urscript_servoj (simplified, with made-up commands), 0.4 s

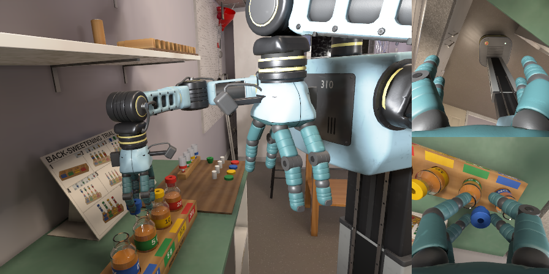R joints 87 21 -86 77 -93 93 157, 529 -74 198, -1 0 -100, 20 98 -1, 23, tips 19 -20 131, 19 19 131, -19 21 131, -19 -21 132. L joints 114 64 -86 131 -65 101 -20, 331 202 330, 0 0 -100, 0 -100 0, 112, tips 19 66 131, 19 -66 131, -19 -66 131, -19 66 131. Torso joints 832. Base. Camera 517 514 485, -24 -94 -25, -96 26 -6
right: servoj([1.5223, 0.3723, -1.5025, 1.3522, -1.6189, 1.6192, 2.7477])
right: rq_move(202)
right: set_thumb([0.019, -0.020, 0.131])
right: set_index([0.019, 0.019, 0.131])
right: set_middle([-0.019, 0.021, 0.131])
right: set_ring([-0.019, -0.021, 0.132])
left: servoj([1.9867, 1.1161, -1.5096, 2.2927, -1.1425, 1.7705, -0.3454])
left: rq_move(0)
left: set_thumb([0.019, 0.066, 0.131])
left: set_index([0.019, -0.066, 0.131])
left: set_middle([-0.019, -0.066, 0.131])
left: set_ring([-0.019, 0.066, 0.131])
set_torso([0.832])
set_base([0.000, 0.000, 0.0000])

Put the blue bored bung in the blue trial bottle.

right: servoj([1.5153, 0.0919, -1.5158, 0.9827, -1.6469, 1.5759, 2.6593])
right: rq_move(201)
right: set_index([0.019, 0.020, 0.131])
right: set_middle([-0.019, 0.003, 0.125])
right: set_ring([-0.019, -0.003, 0.126])
left: servoj([1.9868, 1.1164, -1.5089, 2.2936, -1.1408, 1.7693, -0.3443])
set_base([0.000, 0.000, 0.0002])
